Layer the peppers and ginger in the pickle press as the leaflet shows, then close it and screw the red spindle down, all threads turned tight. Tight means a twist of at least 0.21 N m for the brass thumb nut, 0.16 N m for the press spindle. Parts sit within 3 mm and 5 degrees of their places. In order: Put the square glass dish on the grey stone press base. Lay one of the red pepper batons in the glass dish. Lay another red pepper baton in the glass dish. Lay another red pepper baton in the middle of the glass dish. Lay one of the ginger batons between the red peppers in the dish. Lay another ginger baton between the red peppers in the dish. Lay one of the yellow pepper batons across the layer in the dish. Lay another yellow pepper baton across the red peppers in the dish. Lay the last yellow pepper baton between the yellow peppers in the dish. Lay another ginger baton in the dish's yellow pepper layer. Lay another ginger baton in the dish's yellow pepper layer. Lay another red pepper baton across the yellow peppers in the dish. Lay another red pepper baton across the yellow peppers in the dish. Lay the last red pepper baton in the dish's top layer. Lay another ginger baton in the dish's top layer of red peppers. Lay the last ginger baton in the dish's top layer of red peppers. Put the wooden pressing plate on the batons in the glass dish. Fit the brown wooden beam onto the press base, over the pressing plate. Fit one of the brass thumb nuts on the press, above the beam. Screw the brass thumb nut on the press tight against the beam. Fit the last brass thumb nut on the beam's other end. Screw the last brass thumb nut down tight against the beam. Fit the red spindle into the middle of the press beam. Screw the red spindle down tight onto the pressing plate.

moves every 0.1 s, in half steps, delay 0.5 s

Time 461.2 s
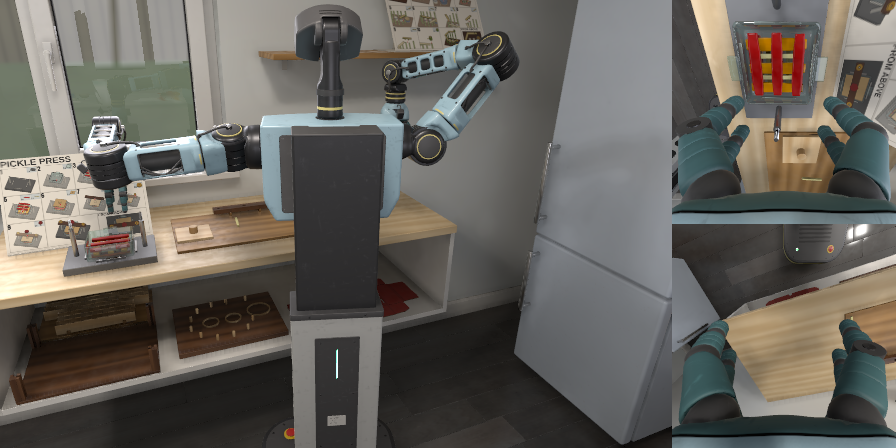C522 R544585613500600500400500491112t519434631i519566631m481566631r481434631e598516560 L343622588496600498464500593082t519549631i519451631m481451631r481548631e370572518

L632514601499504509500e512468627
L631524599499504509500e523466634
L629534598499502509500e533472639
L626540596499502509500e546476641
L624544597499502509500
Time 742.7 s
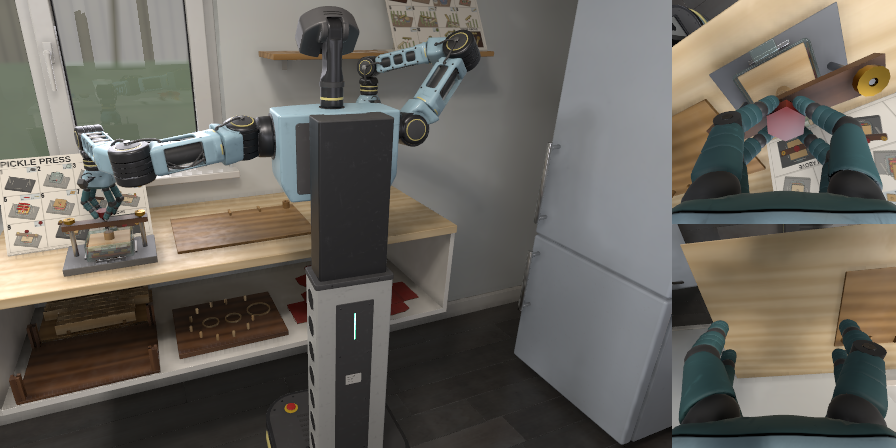C522 R527585658500600500404500471112t519434631i519566631m481566631r481434631e591516617 L331627578500600500401500517013t519516630i519487633m481484630r481520631e381574521

L503498501502654499500
L503498503500652500500
L505498502500652500500e500498500
L505498502500654500500
L507498502502654499500
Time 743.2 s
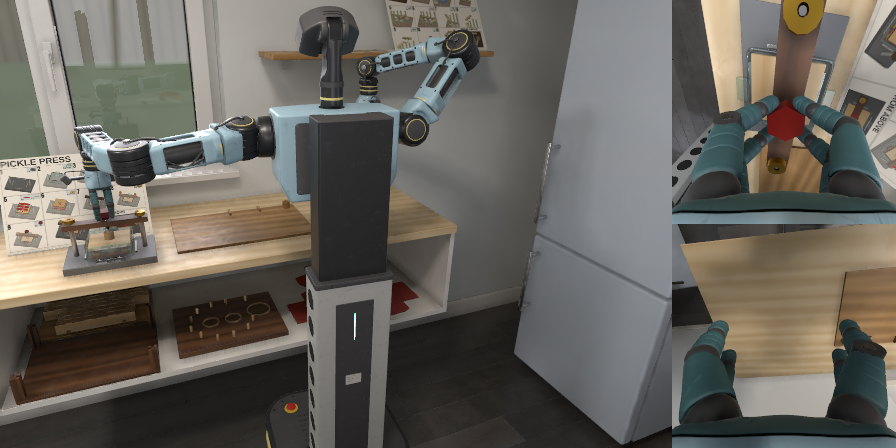C522 R527585657500600500404500471112t519434631i519566631m481566631r481434631e591516617 L330627578500600500461500592013t519516630i519487633m481484630r481520631e381573521

L506498500502654499500e500500500
L506498500502646499500
L506498500500610500500
hold
hold
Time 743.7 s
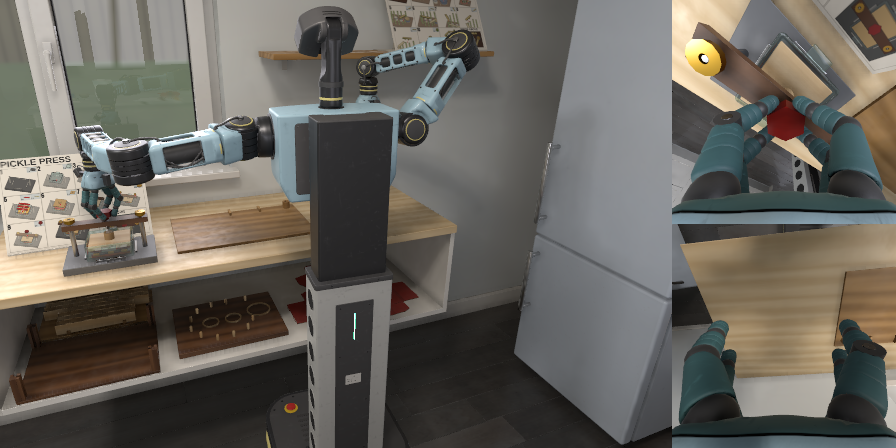C522 R527585658500600500404500471112t519434631i519566631m481566631r481434631e591516617 L330627578500600500564500577013t519516630i519487633m481484630r481520631e381573521

hold
hold
hold
L508498497500536500500
L508498497500564500500e500504500
